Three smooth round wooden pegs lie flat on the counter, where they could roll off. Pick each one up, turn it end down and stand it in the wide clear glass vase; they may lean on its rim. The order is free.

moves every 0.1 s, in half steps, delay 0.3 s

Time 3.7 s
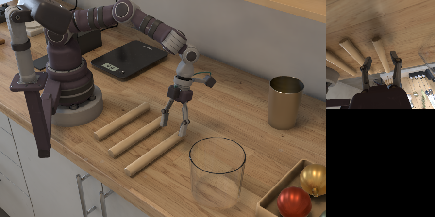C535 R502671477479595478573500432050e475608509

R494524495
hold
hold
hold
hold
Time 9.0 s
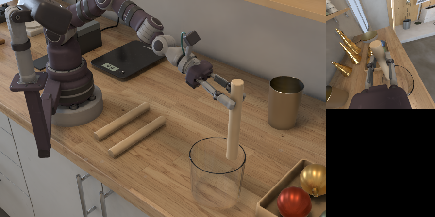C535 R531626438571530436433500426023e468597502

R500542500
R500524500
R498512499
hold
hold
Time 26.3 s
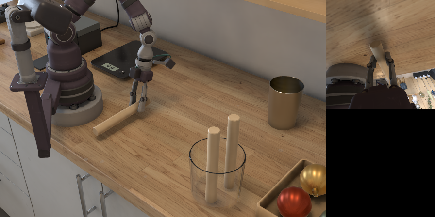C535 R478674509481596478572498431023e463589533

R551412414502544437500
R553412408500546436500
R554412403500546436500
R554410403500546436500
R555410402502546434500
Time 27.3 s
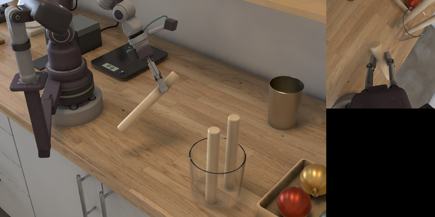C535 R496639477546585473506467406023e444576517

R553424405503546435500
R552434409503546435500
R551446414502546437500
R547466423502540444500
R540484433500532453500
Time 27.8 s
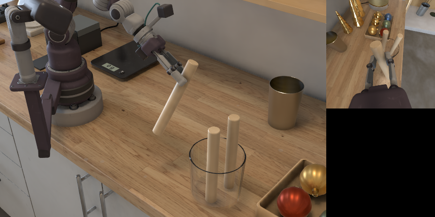C535 R507622457567559455462476411023e449578513

R530498453501522468500
R519504471500512480500
hold
R504502495501502496500
hold
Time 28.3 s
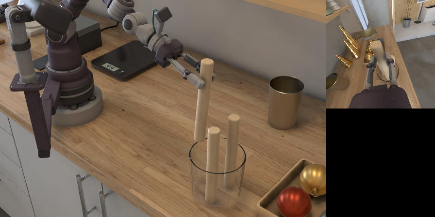C535 R516615441571534438435497424023e458584508

hold
hold
R499524502
R499550502
R499586502
R499610502
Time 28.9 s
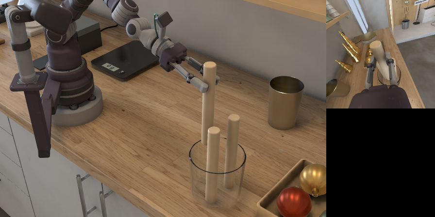C535 R517615440570531436433500426023e460585508

R499616502
R499610502
R497588500e533550489
R498566499
R500542500
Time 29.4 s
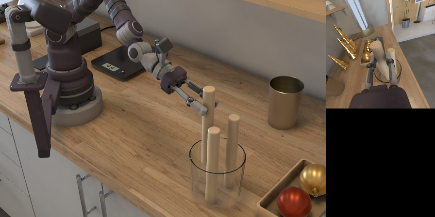C535 R518631440571531436433500426023e465591506

R500524500
hold
hold
R500502500
hold
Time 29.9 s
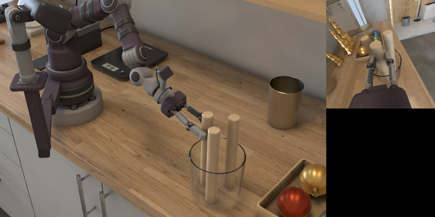C535 R517644440571531436433500426023e470599504

hold
R500500500500500500540
R500500500500500500540
R500500500500500500540
R500500500500500500540
R500500500500500500535
hold
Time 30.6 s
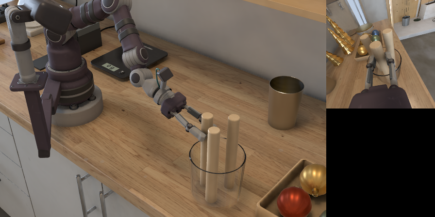C535 R517645440571531436433500426028e470599504

hold
hold
R498500503
R484494515
R467486531499498504500
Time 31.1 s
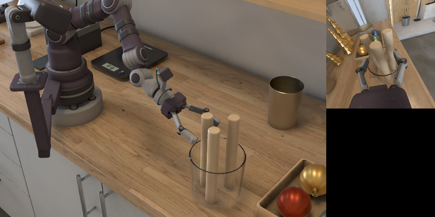C535 R517645440571531436433500426069e470599504

R458476543499490514500
R452468552500482527500
R454464556499472542500
R456464560499464549500
R461466556499462549500
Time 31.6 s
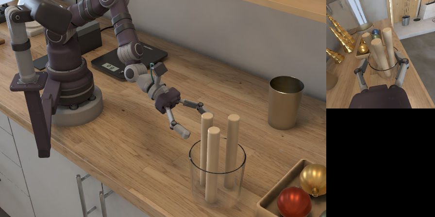C535 R513643444571533437434498425070e468595506

R466468549499466542500
R475478537499476529500
R485486524500486517500
hold
hold
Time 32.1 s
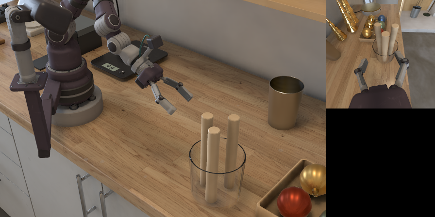C535 R504636455569553451454480413070e457583511

R499500502500498503500
R500500500
hold
hold
hold
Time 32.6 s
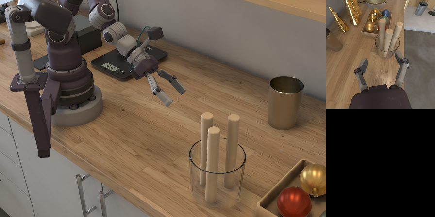C535 R503635458568559455461477411070e454580513

hold
hold
hold
hold
hold
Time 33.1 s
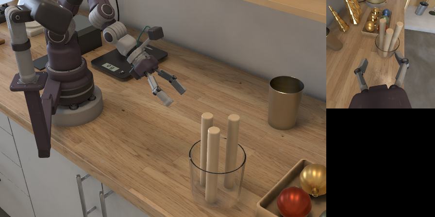C535 R502635458567559456462476411070e454580513

hold
hold
hold
hold
hold
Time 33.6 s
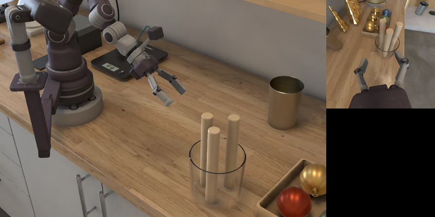C535 R503635458567559456462476411070e454580513

done
